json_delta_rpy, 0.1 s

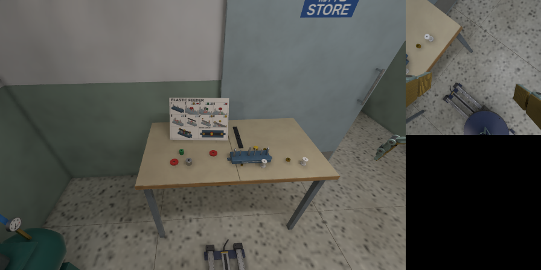R 411 -499 1179, 23 -6 -97, -84 -52 -17, 166. Camera 65 204 1670, 78 -5 -63, -6 -100 0

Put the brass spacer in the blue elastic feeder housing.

{"arm": {"position": {"x": 10.1, "y": 10.3, "z": -7.3}, "rotation": {"roll": 0.1, "pitch": 0.5, "yaw": 6.3}, "grip": 0.90}}
